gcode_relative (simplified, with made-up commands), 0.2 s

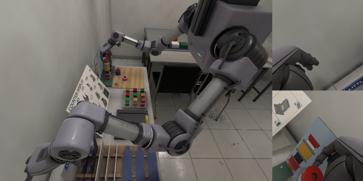R 593 -405 1034, 1 0 -100, 92 40 1, 23, tips 15 19 124, 23 71 126, 5 44 74, -11 40 66, -27 38 59. L 615 441 1146, 0 -2 -100, -100 1 0, 96, tips 15 12 123, 26 -105 124, 5 -106 125, -16 -106 122, -40 -102 103. Base. Camera 397 611 1633, -6 -73 -68, -100 2 7

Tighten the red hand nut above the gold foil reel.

T1 G91 G1 X0.0 Y0.0 Z0.0 A0.0 B0.0 C0.0 S8.3
T1 M100 (thumb) 1.1 2.3 -0.7
T1 M100 (index) 0.1 -2.3 -1.8
T1 M100 (ring) 0.0 0.0 -1.6
